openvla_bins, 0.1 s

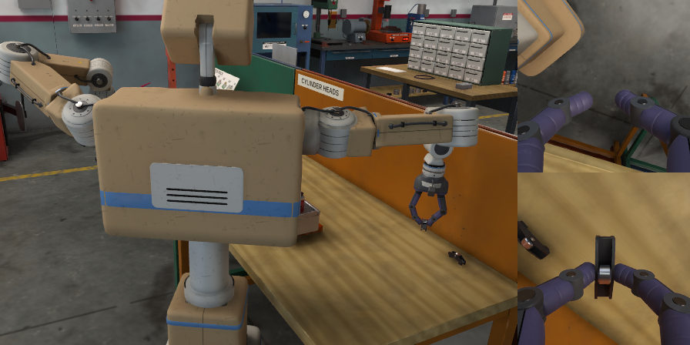R 489 141 1409, -3 93 36, -93 -15 33, 10, tips 0 -13 146, 0 14 146. L -446 9 1436, -3 93 37, -77 -25 58, 18, tips 0 18 146, 0 -17 146. Base. Camera 750, 3 -93 -37

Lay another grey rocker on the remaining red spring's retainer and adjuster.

123 119 129 128 120 125 0 128 128 128 128 128 128 128 128 128 128 128 128 37 128 128 128 128 128 128 128 128 128
